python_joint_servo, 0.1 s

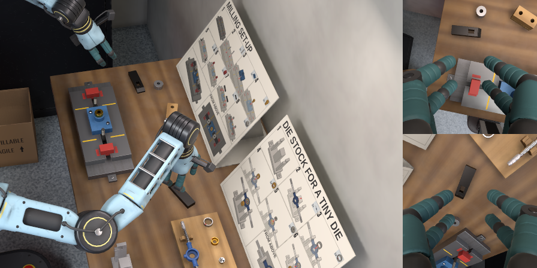R joints 64 22 -52 76 -121 100 -5, 575 -120 993, 9 10 -99, -69 -71 -14, 41, tips 19 -28 131, 19 29 131, -19 29 131, -19 -29 131. L joints 100 82 -99 128 -110 77 -29, 462 321 1037, 41 8 -91, 20 -98 0, 34, tips 19 25 131, 19 -25 131, -19 -25 131, -19 25 131. Torso joints 744. Base. Camera 224 -1083 2387, 24 60 -76, 96 -28 8
right.servo_j([1.116, 0.380, -0.908, 1.324, -2.108, 1.747, -0.090])
right.gripper.move(0.041)
right.move_thumb(0.019, -0.028, 0.131)
right.move_index(0.019, 0.029, 0.131)
right.move_middle(-0.019, 0.029, 0.131)
right.move_ring(-0.019, -0.029, 0.131)
left.servo_j([1.740, 1.423, -1.728, 2.239, -1.925, 1.336, -0.503])
left.gripper.move(0.034)
left.move_thumb(0.019, 0.025, 0.131)
left.move_index(0.019, -0.025, 0.131)
left.move_middle(-0.019, -0.025, 0.131)
left.move_ring(-0.019, 0.025, 0.131)
torso.move(0.744)
base.move(0.000, 0.000, 0.000)

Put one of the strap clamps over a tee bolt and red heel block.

right.servo_j([1.128, 0.253, -0.953, 1.125, -2.177, 1.727, 0.110])
right.gripper.move(0.025)
right.move_thumb(0.019, -0.024, 0.131)
right.move_index(0.019, 0.023, 0.130)
right.move_middle(-0.019, 0.023, 0.130)
right.move_ring(-0.019, -0.023, 0.130)
left.servo_j([1.738, 1.423, -1.729, 2.238, -1.928, 1.333, -0.503])
left.move_index(0.019, -0.026, 0.131)
